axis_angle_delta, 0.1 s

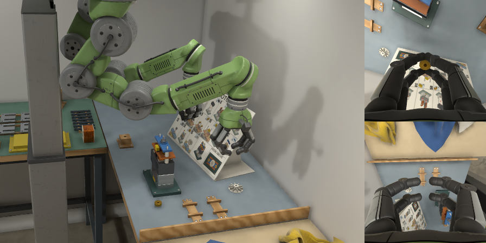R 414 -319 1074, 0 0 -100, -100 -1 0, 14, tips 18 -15 131, 18 15 131, -18 15 131, -18 -15 130. L 402 63 1023, 1 1 -100, -40 92 1, 0, tips 19 5 146, 18 -6 146, -18 -5 146, -18 5 146. Base. Camera -103 -1388 1703, 29 86 -42, 96 -29 7

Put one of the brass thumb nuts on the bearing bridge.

right position: 0.0 0.0 0.0; rotation: -0.63 -0.78 0.04 0.1; gripper: 1.4; thumb: 0.0 0.0 0.0; index: 0.0 0.0 0.0; middle: 0.0 0.0 0.0; ring: 0.0 0.0 0.0
left position: -3.3 -4.2 0.0; rotation: -0.05 0.03 1.00 12.5; thumb: 0.0 -1.3 -0.6; index: 0.0 1.8 -0.9; middle: 0.0 2.0 -1.1; ring: 0.0 -2.0 -1.1
base: 0.0 0.0 0.0
